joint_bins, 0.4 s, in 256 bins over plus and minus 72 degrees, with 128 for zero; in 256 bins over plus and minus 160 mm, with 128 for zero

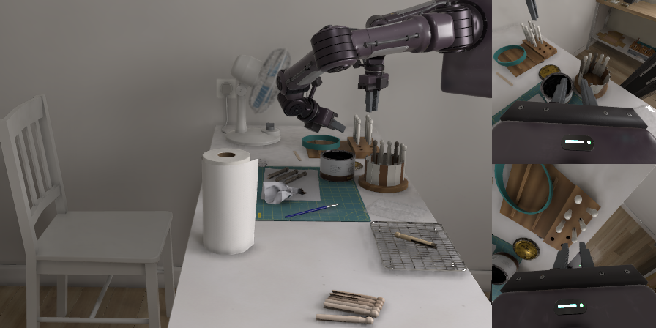R joints 99 49 -116 88 -70 7 141, 519 -302 156, 0 0 -100, -22 -97 0, 21. L joints 80 57 -106 96 -36 47 34, 432 105 186, -23 -84 -49, -96 27 0, 26. Torso joints 759. Base. Camera -503 1812 687, 57 -76 -31, -80 -60 0

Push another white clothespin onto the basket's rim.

117 125 127 122 138 124 126 48 139 114 125 123 111 104 137 61 128 128 128 128
